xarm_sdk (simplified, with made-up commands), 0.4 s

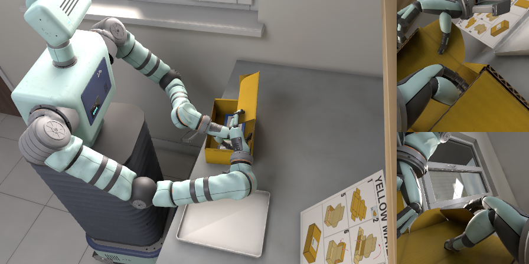R 561 -7 175, 28 92 -28, -45 39 80, 65, tips 13 1 104, 18 78 105, 3 79 105. L 524 3 41, 51 -9 -85, -84 13 -52, 7, tips 14 -32 103, 18 -52 105, 3 -52 105. Base. Camera 615 -694 952, -19 63 -76, 98 18 -9
right.set_servo_cartesian([561.3, -7.2, 175.3, 109.1, 31.6, 173.1])
right.set_gripper_position(687)
right.move_thumb(12.9, 0.6, 104.4)
right.move_index(18.1, 77.8, 105.1)
right.move_middle(3.2, 78.9, 104.7)
left.set_servo_cartesian([524.3, 2.8, 40.6, -148.7, -0.5, -98.8])
left.set_gripper_position(70)
left.move_thumb(13.9, -32.3, 102.8)
left.move_index(17.8, -51.7, 105.4)
left.move_middle(3.4, -51.5, 105.3)
base.move(0.0, 0.0, 0.0)

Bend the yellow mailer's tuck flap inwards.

right.set_servo_cartesian([551.3, -56.7, 187.4, 110.6, 28.2, 172.7])
right.set_gripper_position(754)
right.move_thumb(12.2, -2.9, 104.4)
right.move_index(17.6, 78.7, 105.7)
right.move_middle(3.2, 82.1, 105.5)
left.set_servo_cartesian([526.8, 4.2, 32.3, -149.1, -0.2, -98.7])
left.set_gripper_position(318)
left.move_thumb(9.8, -8.5, 105.8)
left.move_index(17.8, -52.2, 105.3)
left.move_middle(3.4, -51.5, 105.8)
